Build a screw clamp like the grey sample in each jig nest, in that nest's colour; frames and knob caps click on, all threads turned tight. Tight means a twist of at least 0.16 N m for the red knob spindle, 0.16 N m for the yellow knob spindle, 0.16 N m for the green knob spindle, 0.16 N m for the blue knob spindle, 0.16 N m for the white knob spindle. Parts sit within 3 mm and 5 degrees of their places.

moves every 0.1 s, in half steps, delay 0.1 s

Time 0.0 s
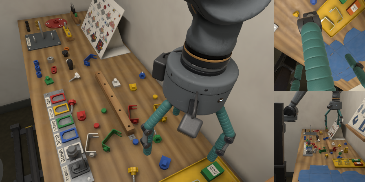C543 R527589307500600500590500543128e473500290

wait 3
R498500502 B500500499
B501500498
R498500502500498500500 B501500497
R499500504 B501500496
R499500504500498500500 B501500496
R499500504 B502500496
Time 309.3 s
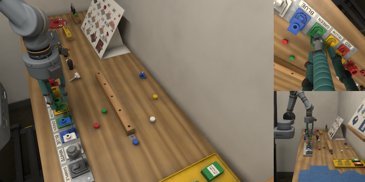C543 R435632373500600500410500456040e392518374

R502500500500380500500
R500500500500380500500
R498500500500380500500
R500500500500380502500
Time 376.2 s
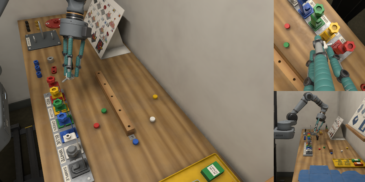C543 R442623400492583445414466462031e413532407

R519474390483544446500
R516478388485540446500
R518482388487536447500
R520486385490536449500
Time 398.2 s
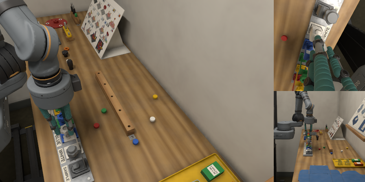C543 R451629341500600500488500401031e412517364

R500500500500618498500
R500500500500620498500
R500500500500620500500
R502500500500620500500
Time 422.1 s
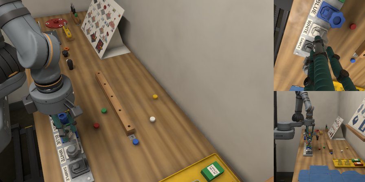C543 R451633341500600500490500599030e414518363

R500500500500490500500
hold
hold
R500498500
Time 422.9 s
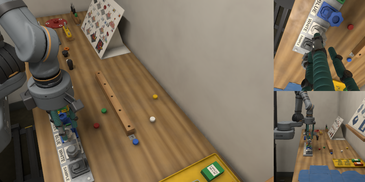C543 R452627343500600500485500599043e410518366

R534490557
R542522572
R543544576
R542556574
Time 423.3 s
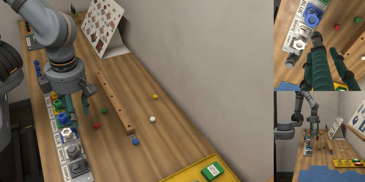C543 R459628355500600499485501599050e412518367

R537568565
R531576556e562536520
R522576539
R512570524
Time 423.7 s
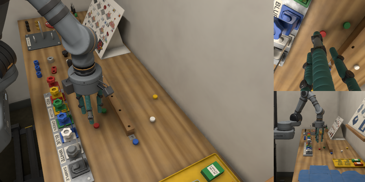C543 R467643368499600499485501599051e426524371

R508552511
R505534503
R500516500
hold
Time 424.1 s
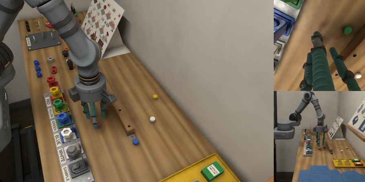C543 R468653370500600499485500599050e434530372

hold
hold
R500512500
R498524500500500500483
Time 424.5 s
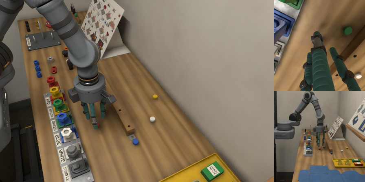C543 R468653370500600500485500599050e435530372

R498536502
R500540502
R500530500
R500514500500500500462
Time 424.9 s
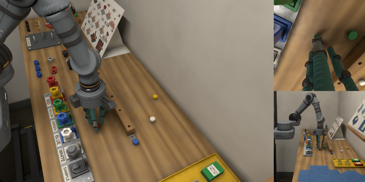C543 R468661370500600500485500599034e439534372

R500504500
hold
hold
hold
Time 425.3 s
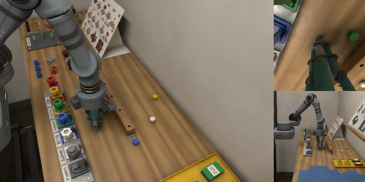C543 R468662370500600500485500599022e441535372

hold
hold
hold
R500498500
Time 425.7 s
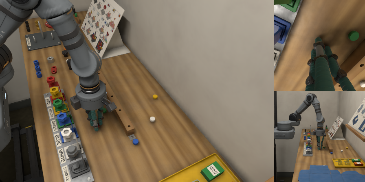C543 R468662370500600500485500599021e441535372

R498480500500498500500
R496460503500494500500
R485436508500484500500
R475422518500472500500
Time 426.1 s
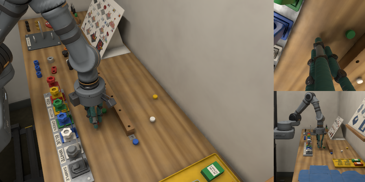C543 R467656371500600500481500598021e437532372

R460420529500462500500
R447424539500454502500
R436432545500450502500
R431440550500450502500
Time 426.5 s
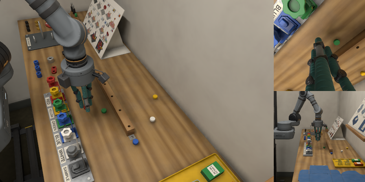C543 R458639377501600500454501589021e419522375

R425448553500450502500
R424454555499450504500
R422460557500450502500
R418468558500454502500
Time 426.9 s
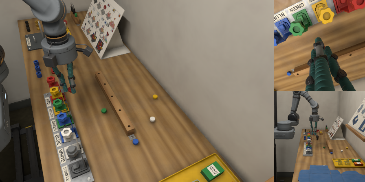C543 R440627390501600500422501562021e394517377

R416474560500458502500
R418480560500462502500e437500498
R427494552500472502500
R440510542500486502500
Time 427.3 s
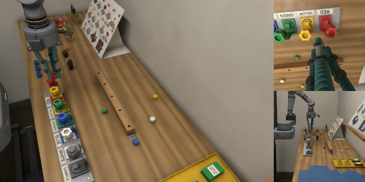C543 R423623402501600499408501539021e380517376

R466520526502494502500
R489524510
R500516500
hold
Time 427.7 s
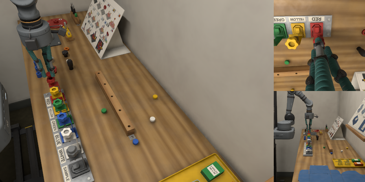C543 R419627406500600500407500536021e380517378

hold
hold
R500502500
R500506500
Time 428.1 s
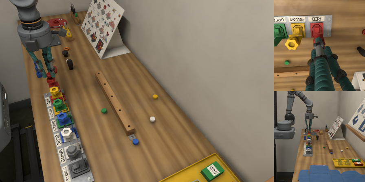C543 R419627405500600500407500536021e380517378

R500510500
R500510500
R500510500
R500512500
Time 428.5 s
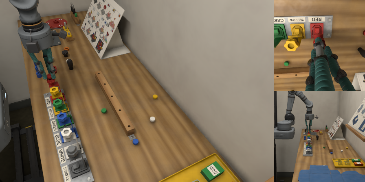C543 R419629405500600500407500536021e381517378

R500512500
R500510500
R500500500
hold
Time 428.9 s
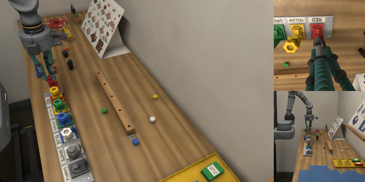C543 R419630405500600500407500536021e382518379

hold
hold
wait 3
R500504500
R500510500
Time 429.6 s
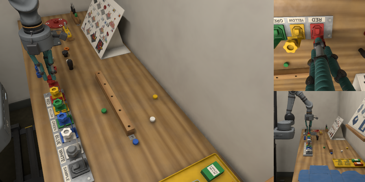C543 R419630405500600500407500536021e382518379

R500514500
R500518500
R500518500
R500520500
hold
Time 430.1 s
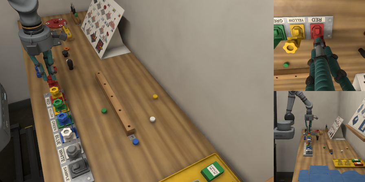C543 R419630405500600501407500536021e383518379

hold
R500510500
R500502500500500500512e490504502
R500500500
hold
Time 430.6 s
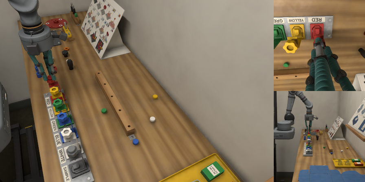C543 R419631406500600501407500537024e381518379

hold
R502496500
R502480500500494500500
R508466501500482500517
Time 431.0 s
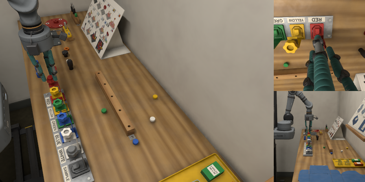C543 R419630405500600501407500536033e380518379

R531472501500454500500
R555486503498428500500
R576496506498414500500
R586500508500408500500
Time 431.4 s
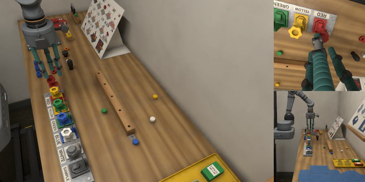C543 R425625406501600500400501505046e383518379

R590504508500410500500
R594508507500412500500
R596510507502416500500
R598510506502418498500
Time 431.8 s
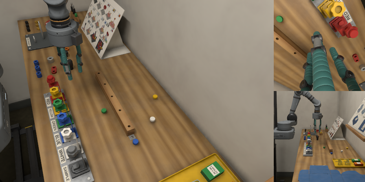C543 R447626407499600499423499436050e405520385

R598512506502418498500
R599514508502420498500
R601514510502424500500
R603516510500426500500
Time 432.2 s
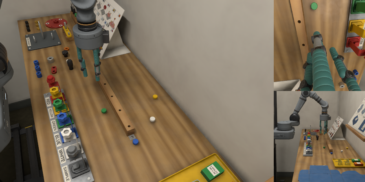C543 R468628409500600500473500404050e425525387

R603518508502426498500
R603522508502428498500
R603522508502434498500
R605526509502436500500
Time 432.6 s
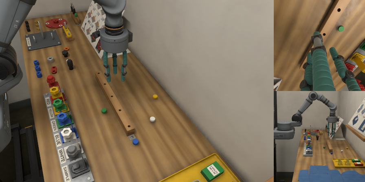C543 R488632410499600499521499402050e440531389

R605530509502438500500
R603534510502444498500
R601538510502452498500
R599544508502460498500
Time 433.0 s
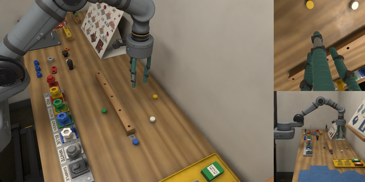C543 R510638412499600499562500421050e460544389

R584552507502474498500
R564554506
R537546506
R517532505504504497500
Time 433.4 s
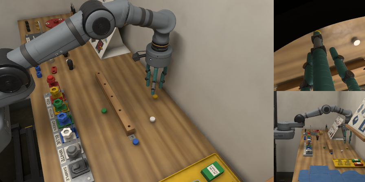C543 R528649413499600499576500435050e476564389

R507514503
R502504502
R500500502500502498500
hold
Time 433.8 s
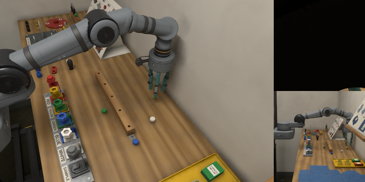C543 R530653413500600500575500434050e478568389

hold
R500510502
R500522502500500500483
R500536502
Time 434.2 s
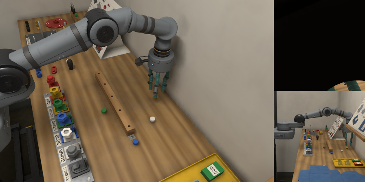C543 R530655414500600500575500433050e477569389

R500540502
R500530500
R502514500500500500466
hold
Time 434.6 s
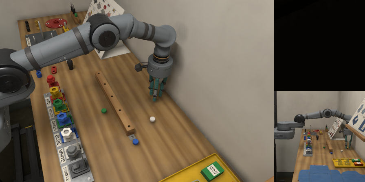C543 R530662414500600500575500433032e478573390

R500502500
hold
hold
hold
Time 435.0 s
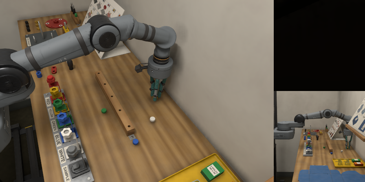C543 R530662414500600500575500433022e478573390

hold
hold
R500496500500502500500
R498478500500506500500
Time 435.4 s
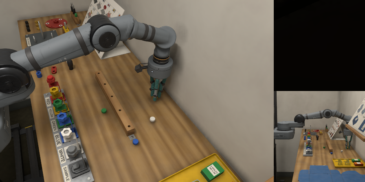C543 R530662414500600500575500434021e478573390

R493456497500516500500
R474438492500540500500e470442503
R453428487500564500500
R431430487500578500500
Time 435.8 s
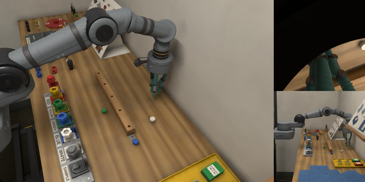C543 R528654413500600500564500423021e475565390

R418438483498584502500
R411446478498586502500
R409454476498586502500
R403458477498586502500
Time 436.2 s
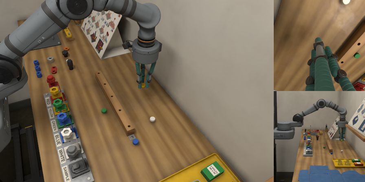C543 R512640410501600501509501400021e459546389

R401462475498586502500
R399466476498584502500
R397470476499580504500
R395472474499578504500
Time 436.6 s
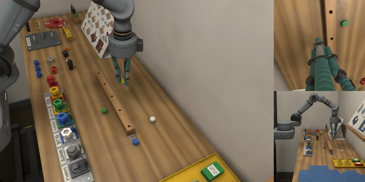C543 R491632405501600501448502415021e439533387

R395476474498578502500
R392478473498576502500
R390480473498572502500
R391482475498570502500
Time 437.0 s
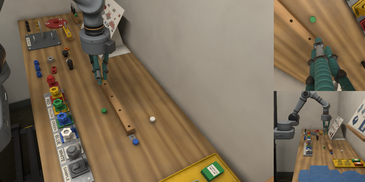C543 R468626399501600501410502457021e417524384

R388484473499566504500
R388488473499560504500
R388492473498554502500
R399502476498536502500
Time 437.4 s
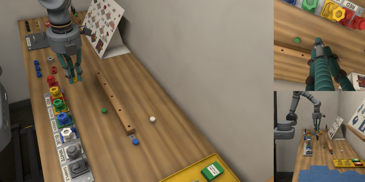C543 R444622394501600501400501504021e395519379

R418512479498518502500
R453522487
R483526497498498502500
R498518500
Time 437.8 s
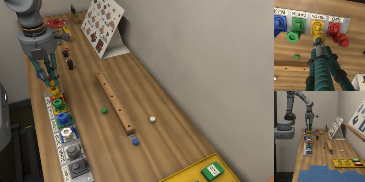C543 R427624389501600501402501522021e380517375

hold
hold
hold
hold
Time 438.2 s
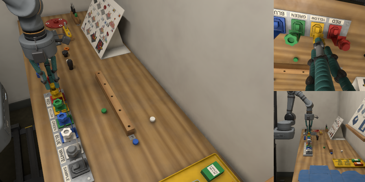C543 R427627389500600500402500520021e381517376

R500502500
R500508500
R498512500
R500512500
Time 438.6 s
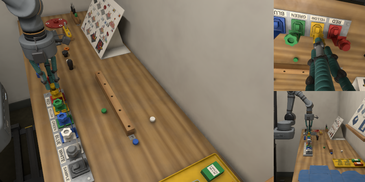C543 R427628389500600500402500520021e382517376

R500510500
R500510500
R500510500
R500510500
